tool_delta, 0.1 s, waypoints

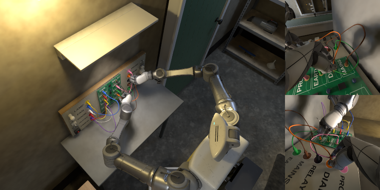R -7 1258 984, -65 47 60, -68 -1 -73, 0, tips 17 38 134, 18 59 135, 7 47 73, -11 45 65. L -85 1370 888, -63 48 61, -69 0 -72, 0, tips 17 -40 134, 18 -57 136, 7 -47 71, -11 -44 63. Base. Camera 1492, 5 83 55, 100 -6 0

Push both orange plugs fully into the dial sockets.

R496499511500500500501t500507498i500495498m500500500r500500499 L494504511501500500500t501486496i502513495m500500498r500500499 B501500500
